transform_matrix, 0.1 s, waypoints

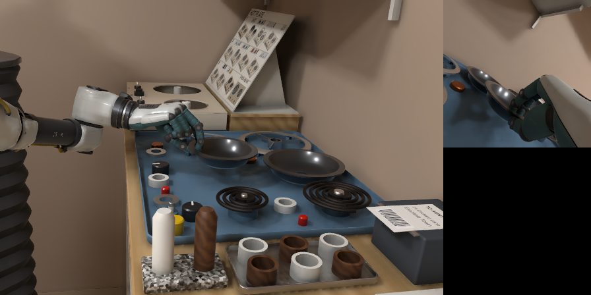R 280 -501 67, 33 -60 -73, 35 -64 68, 0, tips 15 38 123, 24 52 125, 6 53 125, -10 42 56, -22 41 51. Base. Camera -422 -1060 369, 78 54 -32, 59 -81 6
matrix: 0.879 0.349 0.326 0.280 0.477 -0.642 -0.601 -0.501 0.000 0.683 -0.730 0.067; gripper: 0.000; thumb: 0.015 0.038 0.123; index: 0.024 0.052 0.125; middle: 0.006 0.053 0.125; ring: -0.010 0.042 0.056; little: -0.022 0.041 0.051
base: 0.000 0.000 0.000

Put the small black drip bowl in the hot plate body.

matrix: 0.879 0.343 0.331 0.282 0.477 -0.631 -0.612 -0.500 -0.001 0.696 -0.718 0.087; gripper: 0.001; thumb: 0.016 0.049 0.119; index: 0.022 0.047 0.123; middle: 0.005 0.048 0.122; ring: -0.010 0.043 0.056; little: -0.022 0.042 0.051
